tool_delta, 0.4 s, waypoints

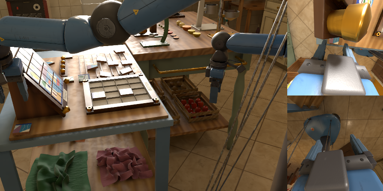R 289 527 1016, 0 100 0, 36 0 93, 94. L -395 382 737, -5 97 25, 98 0 19, 56. Base. Camera 1399, -1 46 89, 100 1 0

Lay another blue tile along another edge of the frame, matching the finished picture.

R500500582 L478500583500500501500 B500500500
